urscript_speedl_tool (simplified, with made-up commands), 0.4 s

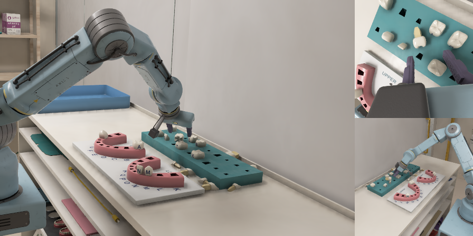R 5 386 1443, 14 79 60, 95 7 -31, 55. Base. Camera 471, 1 23 97, 100 -6 0

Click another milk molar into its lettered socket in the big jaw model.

speedl(in_tool([0.005, -0.001, 0.038, -0.04, 0.21, -0.18]), a=5)
rq_move(61)
set_base([0.000, 0.000, 0.000])
